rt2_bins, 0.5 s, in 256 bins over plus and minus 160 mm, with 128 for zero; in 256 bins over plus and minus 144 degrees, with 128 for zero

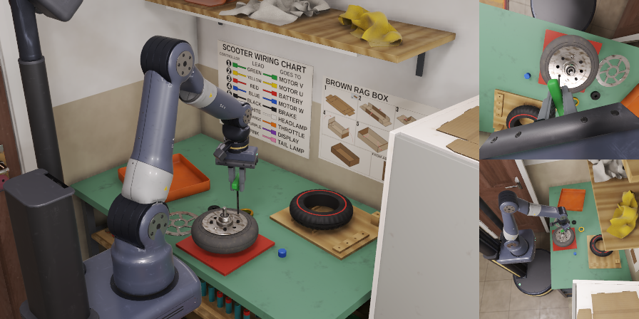R 447 77 206, 1 0 -100, -51 86 -1, 15. Base. Camera -595 -1011 1060, 62 64 -45, 72 -70 -1

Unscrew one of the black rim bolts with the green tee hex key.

0 129 128 109 128 128 129 255 128 128 128
